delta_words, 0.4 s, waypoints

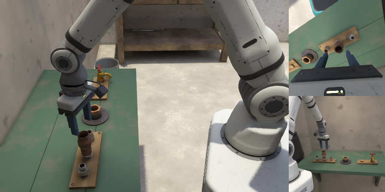R -184 500 556, 0 100 1, -35 1 -94, 60. Base. Camera 647, 0 58 81, 100 -1 0

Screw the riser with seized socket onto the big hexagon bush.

R right 1 down 7 near 10 ccw 5 B500500500
